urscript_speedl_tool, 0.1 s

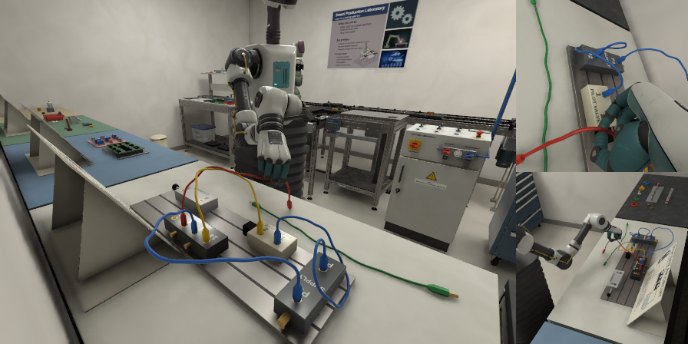R 47 264 551, -9 100 -1, 16 0 -99, 0, tips 18 37 106, 19 52 108, 7 45 63, -10 43 56, -22 42 51. Base. Camera 385, 0 38 92, 100 0 0

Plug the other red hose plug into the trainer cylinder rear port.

speedl(in_tool([0.046, 0.107, -0.014, 0.04, 0.03, 0.44]), a=5)
rq_move(255)
set_thumb([0.000, 0.000, 0.000])
set_index([0.000, 0.000, 0.000])
set_middle([0.000, 0.000, 0.000])
set_ring([0.000, 0.000, 0.000])
set_little([0.000, 0.000, 0.000])
set_base([0.000, 0.000, 0.00])
